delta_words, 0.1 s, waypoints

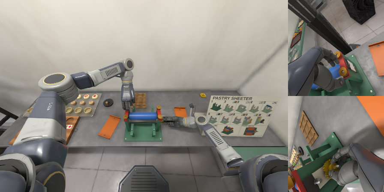R 133 616 328, -100 2 0, 1 87 50, 14, tips 17 29 124, 25 58 125, 3 58 125, -10 43 56, -22 42 51. L -109 483 360, 0 100 0, -5 0 100, 40, tips 15 -19 125, 24 -75 126, 6 -75 125, -10 -40 66, -21 -39 59. Base. Head 0 48. Camera 1530, -1 74 67, 100 1 0

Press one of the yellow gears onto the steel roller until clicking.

R right 8 up 1 near 1 ccw 1 close 13t503535485i496484494m502484492r500500500l500500500 L left 4 down 1 away 1 tipaway 0t500500500i500500500m500499500r500500499l500500499 B500501502 E502500
